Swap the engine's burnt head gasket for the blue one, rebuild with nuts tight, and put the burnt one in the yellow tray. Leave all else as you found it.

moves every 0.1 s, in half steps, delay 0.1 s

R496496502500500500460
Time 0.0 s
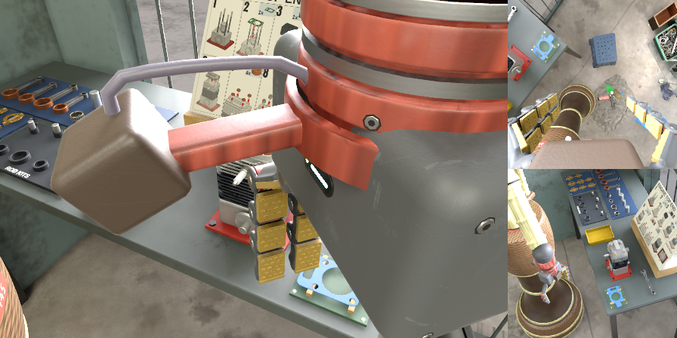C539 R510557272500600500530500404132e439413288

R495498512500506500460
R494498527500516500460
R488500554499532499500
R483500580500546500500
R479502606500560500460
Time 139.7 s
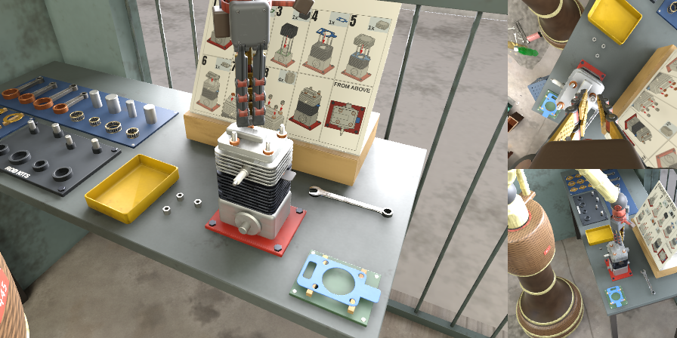C539 R499581387500600500487500599020e444431345

R499496499500594500500
R497498497500620500500
R498498496500626500500
R498498496500626500500
R500496497500626500500
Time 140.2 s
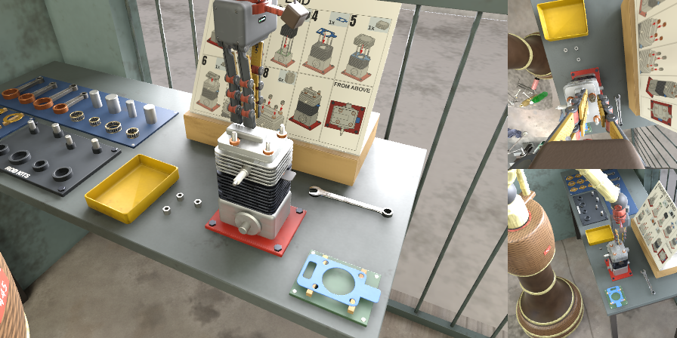C539 R499581388500600500574500567020e444432345

R499496499501626499500
R499496499501626499500
R497496497500626500500
R498496496500626500500
R498496496500626500500
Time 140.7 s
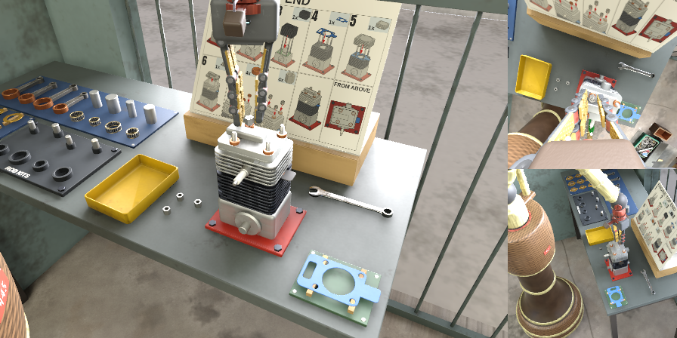C539 R499581388500600499594499465020e444432345

R498498496503626500500
R499496499503626500500
R497496497500626500500
R499496499500626500500
R500498497500626500500
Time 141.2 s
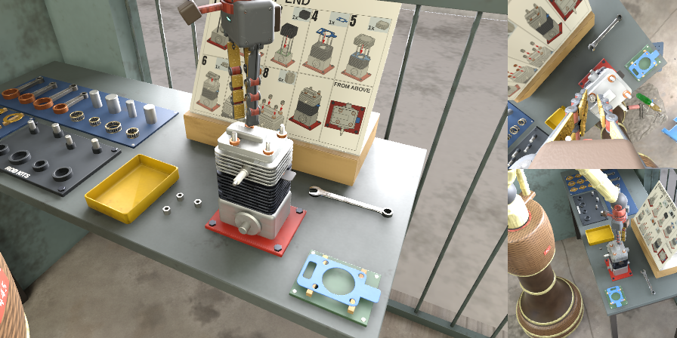C539 R499581388500600500523499403020e444431345

R500498497500628500500
R498496496500628500500
R497496497501626499500
R497496497501626499500
R497496497501626499500
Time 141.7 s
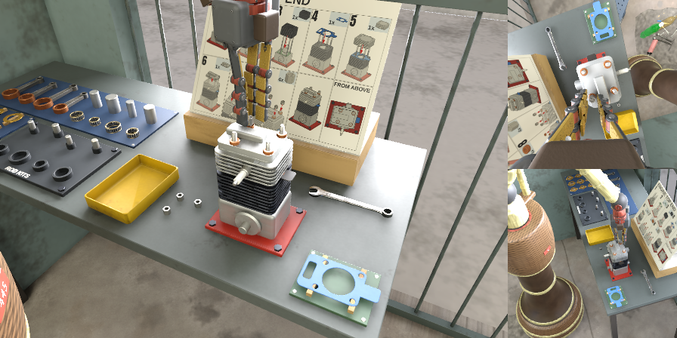C539 R499581388500600499424500434020e444432345

R500496497501626499500
R500496497501626499500
R499496499501618501500
R497496497501578501500
R499498499500534500500
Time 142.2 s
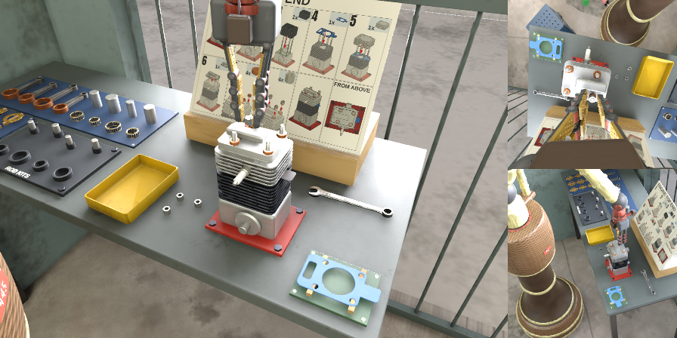C539 R499581388500600500406500533020e444432345

hold
R499496499
hold
R498496496
hold
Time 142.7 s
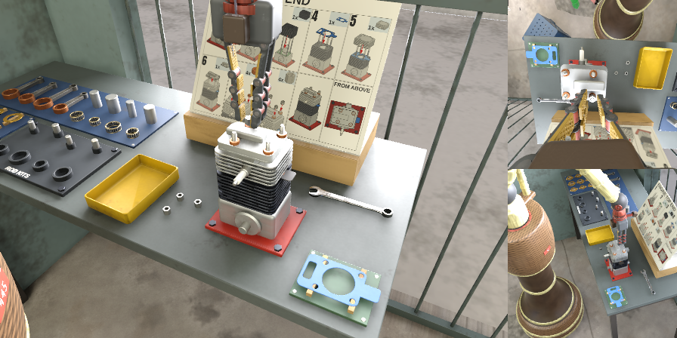C539 R499581388500600500408500539020e444432345

hold
R498496496
hold
hold
hold
R497496497500500500488
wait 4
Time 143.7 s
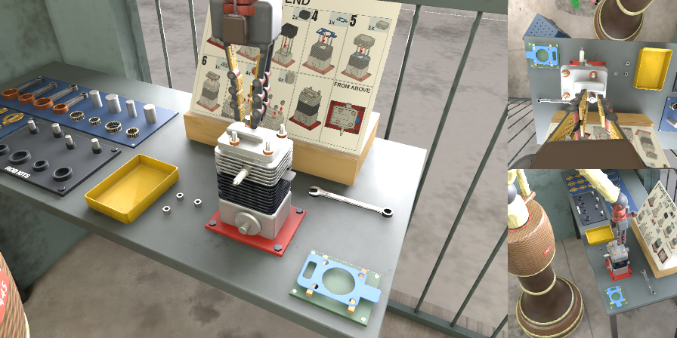C539 R499581387500600499408500539020e444432345

hold
hold
hold
R500498497501500499495
R500498497501500499504
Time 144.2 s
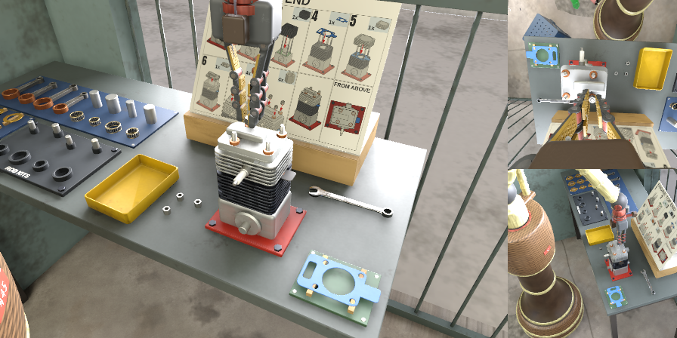C539 R499581387500600500408500539012e444432345

R500496497500474500500
R500496497500428500500
R500496497500390500500
R499496499500376500500
R499496499500374500500
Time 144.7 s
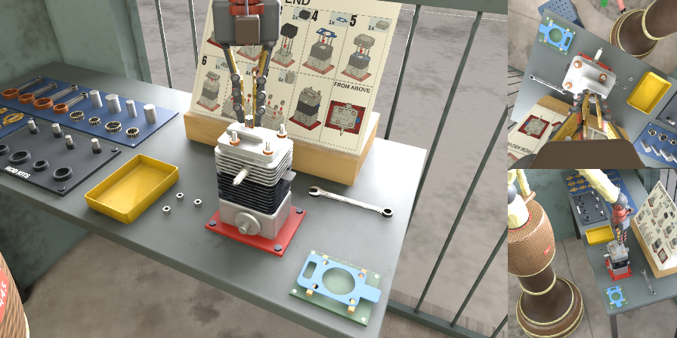C539 R499581387500600500401500487012e444432345

R497496497500374500500
R497496497500372500500
R497496497500372500500
R497496497500374500500
R496496496500374500500
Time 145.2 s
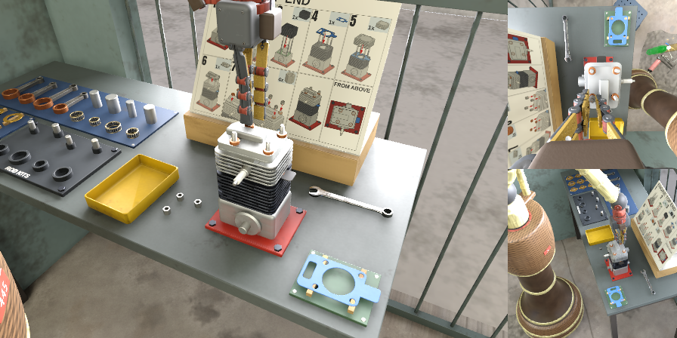C539 R499581388500600500466500406012e444431345

R496496496499374501500
R496496496499374501500
R496496496499374501500
R497496494500374500500
R497496494500374500500
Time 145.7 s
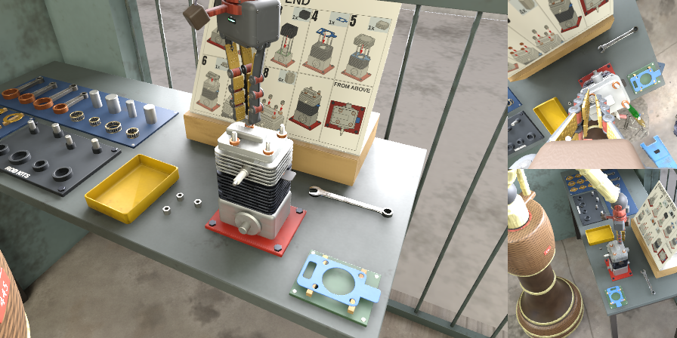C539 R499581388500600500567500426012e444431345

R497496494499374499500
R497496494499374499500
R497496494499374499500
R498496493497374500500
R498496493499372499500
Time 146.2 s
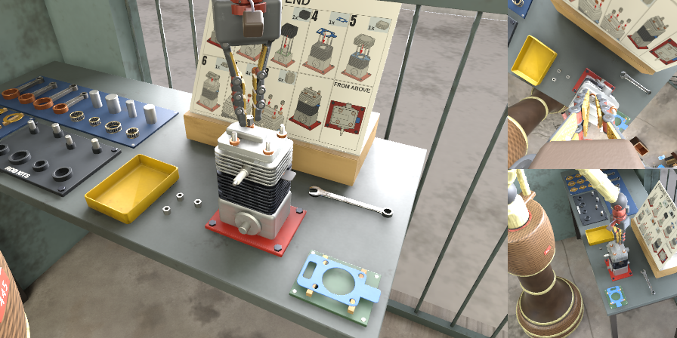C539 R499581388500600501597500525012e444431345

R498496493499372499500
R500496494499374499500
R500496494499374499500
R500496494499374499500
R500496494499400499510
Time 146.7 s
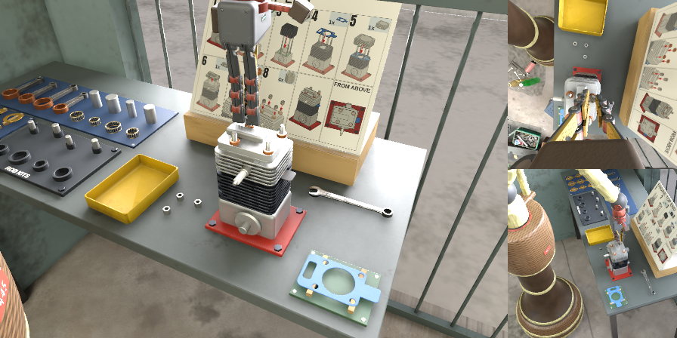C539 R499581388500600500522500598012e444431345

R500496494499446499508
hold
hold
hold
R499498499500500500500
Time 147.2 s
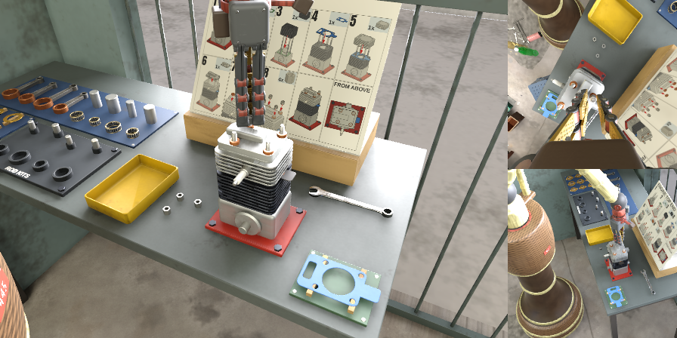C539 R499581387500600500487500599020e444431345

R499498499500526500500
R499496499500572500500
R499496499500610500500
R498496496500624500500
R498498496501626499500
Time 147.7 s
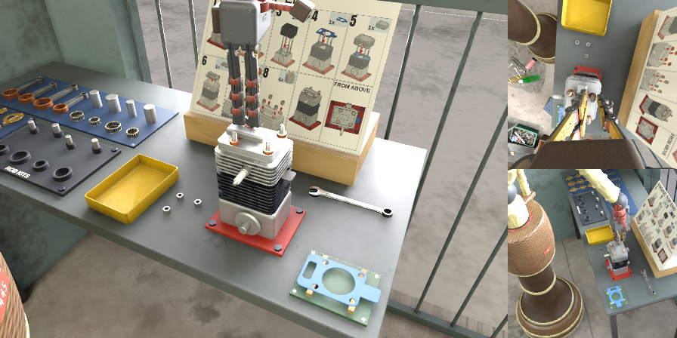C539 R499581388500600499539500592020e444431345

R498496496501628499500
R499496499501628499500
R499496499501626501500
R499498499501626501500
R498498496500626500500
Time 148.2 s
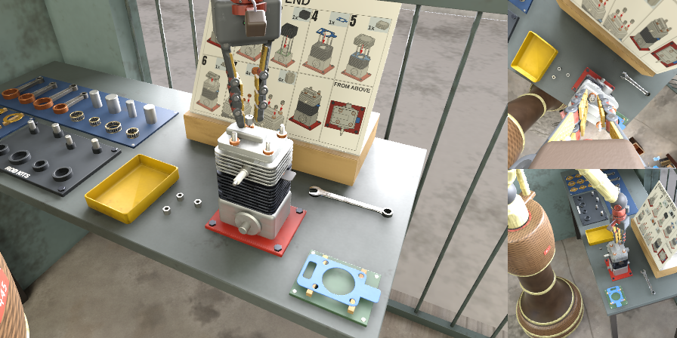C539 R499581388500600500600500508020e444431345

R498496496500626500500
R497496497500626500500
R499496499500626500500
R500496497501626499500
R500496497501626499500
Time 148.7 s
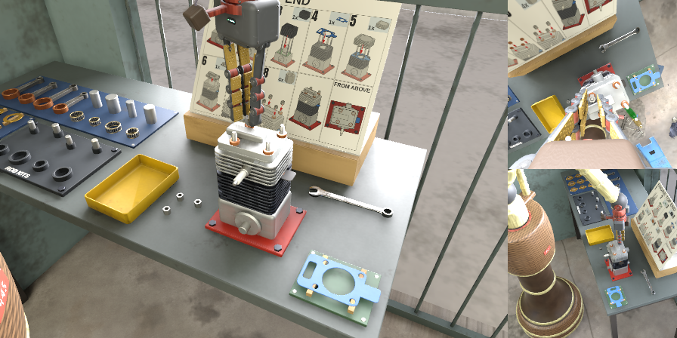C539 R499581388500600499553499415020e444432345

R498496496501628499500
R497496497501626501500
R497496497501626501500
R500498497500626500500
R500498497500626500500
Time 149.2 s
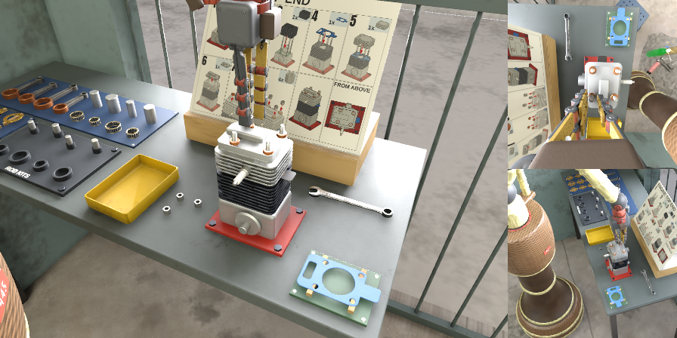C539 R499581387500600500450500414020e444432345

R499498499501626499500
R497496497501626499500
R497496497501626499500
R497496497500626500500
R500496497500602500500
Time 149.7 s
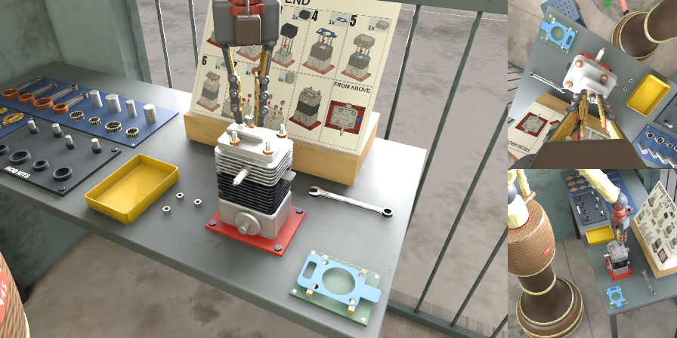C539 R499581387500600500400500505020e444432345

R500496497500554500500
R500496497501516499500
hold
R497496497
hold
